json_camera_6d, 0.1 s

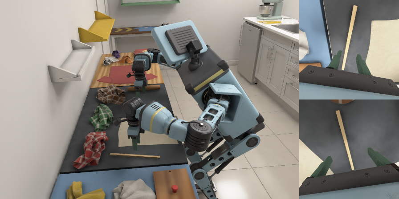R -55 -25 1612, 5 89 46, 26 -46 85, 110. L -62 216 1167, 4 88 46, 17 -46 87, 45. Base. Camera 1600, -4 -88 -46
{"right": {"position": [-0.055, -0.025, 1.612], "rotation": [-0.964, -0.076, 0.254, 0.260, -0.459, 0.849], "gripper": 0.110}, "left": {"position": [-0.062, 0.216, 1.167], "rotation": [-0.984, -0.042, 0.170, 0.170, -0.464, 0.869], "gripper": 0.045}, "base": [0.000, 0.000, 0.000]}

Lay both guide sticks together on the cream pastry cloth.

{"right": {"position": [-0.056, -0.024, 1.609], "rotation": [-0.966, -0.086, 0.244, 0.255, -0.472, 0.844], "gripper": 0.110}, "left": {"position": [-0.062, 0.217, 1.167], "rotation": [-0.984, -0.041, 0.171, 0.170, -0.464, 0.869], "gripper": 0.045}, "base": [0.000, 0.000, 0.000]}
